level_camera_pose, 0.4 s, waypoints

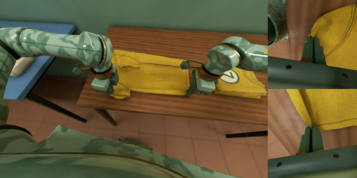R 262 394 210, -2 100 -5, 25 5 97, 4. L -104 372 206, -2 100 -3, 24 3 97, 2. Base. Head 14 60. Camera 423, 0 87 50, 100 0 0
R566598303498600495525505597004 L474593302498600497524503597002 B500500500 E500500

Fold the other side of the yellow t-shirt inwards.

R566595305497599489525511596002 L475585306497600493524507597003 E499500
